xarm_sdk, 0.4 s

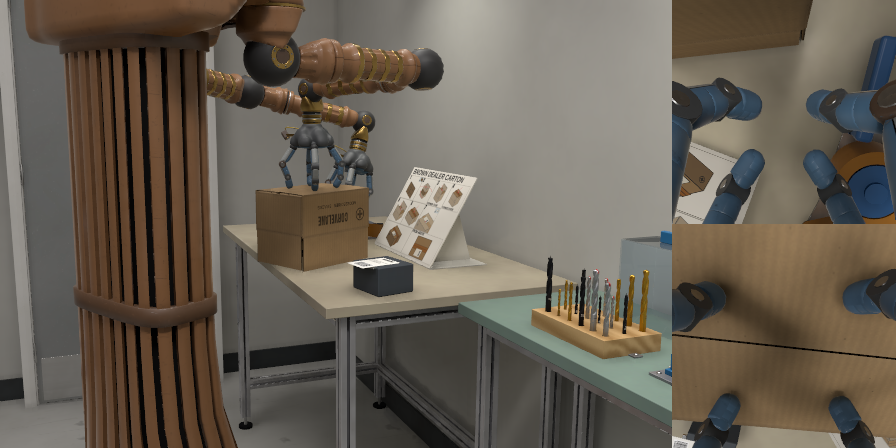R 543 54 243, 0 0 -100, 74 -67 0, 122, tips 0 -70 179, 70 0 179, -1 72 179, -69 0 179. L 784 119 154, -33 0 -95, -55 81 19, 54, tips 0 37 179, 36 0 179, 0 -37 179, -37 0 179. Base. Camera -1072 -1420 467, 75 64 -16, 65 -76 0
right.set_servo_cartesian([542.9, 54.3, 243.0, 179.9, 0.1, 47.9])
right.set_gripper_position(530)
right.move_thumb(0.0, -69.5, 178.7)
right.move_index(69.9, -0.2, 178.8)
right.move_middle(-0.9, 72.0, 178.8)
right.move_ring(-69.1, -0.2, 179.1)
left.set_servo_cartesian([783.6, 119.4, 154.4, 168.6, -15.3, -142.8])
left.set_gripper_position(235)
left.move_thumb(0.0, 36.7, 178.9)
left.move_index(36.3, 0.0, 178.6)
left.move_middle(0.0, -37.0, 178.9)
left.move_ring(-37.2, -0.3, 179.0)
base.move(0.0, 0.0, 0.0)

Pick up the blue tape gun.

right.set_servo_cartesian([543.4, 53.2, 238.2, 179.8, 0.0, 47.8])
right.set_gripper_position(520)
right.move_thumb(0.0, -69.4, 178.6)
right.move_index(71.0, 0.5, 179.3)
right.move_middle(0.3, 69.6, 178.8)
right.move_ring(-71.1, 0.8, 179.1)
left.set_servo_cartesian([796.2, 122.0, 123.4, 168.5, -11.3, -151.3])
left.move_thumb(0.0, 36.8, 178.9)
left.move_index(36.4, 0.0, 178.6)
left.move_middle(-0.5, -37.3, 178.7)
left.move_ring(-36.9, -0.2, 179.0)
base.move(0.1, 0.0, 0.0)
